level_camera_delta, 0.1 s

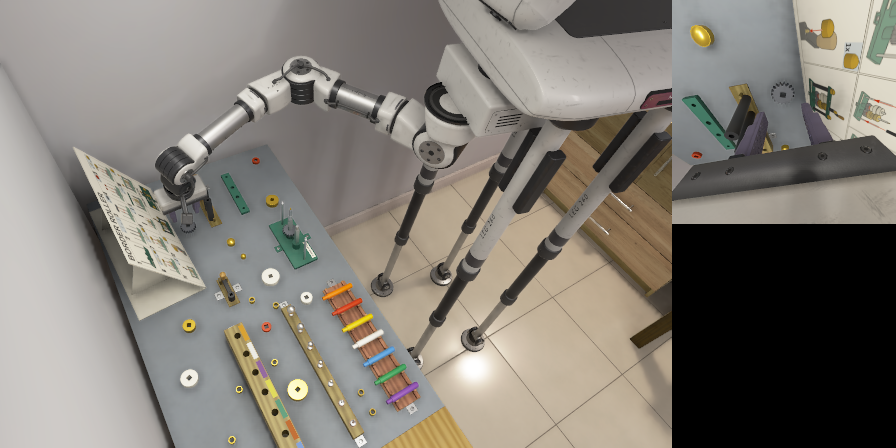R -294 989 729, -10 98 17, -84 1 -55, 48. Base. Camera 1056, 8 81 59, 100 -10 0

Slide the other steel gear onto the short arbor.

R500509500500500501500 B500500500
